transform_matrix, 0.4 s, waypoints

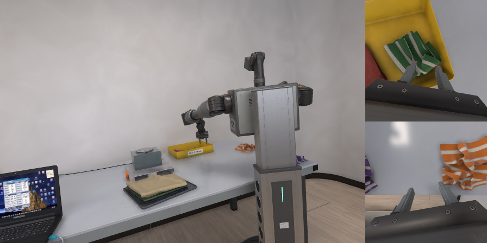R 572 -153 117, 0 0 -100, 82 57 0, 62. L 734 319 94, 45 -7 -89, -15 -99 0, 47. Base. Camera -1228 448 545, 99 2 -12, 1 -99 -11
right matrix: -0.572 0.820 0.002 0.572 0.820 0.572 -0.002 -0.153 -0.002 0.001 -1.000 0.117; gripper: 0.062
left matrix: 0.882 -0.151 0.447 0.734 -0.136 -0.989 -0.066 0.319 0.452 -0.002 -0.892 0.094; gripper: 0.047
base: 0.000 0.000 0.000

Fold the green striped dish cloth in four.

right matrix: -0.572 0.820 0.002 0.572 0.820 0.572 -0.001 -0.153 -0.002 0.001 -1.000 0.117
left matrix: 0.881 -0.151 0.447 0.764 -0.137 -0.988 -0.065 0.315 0.452 -0.003 -0.892 0.028
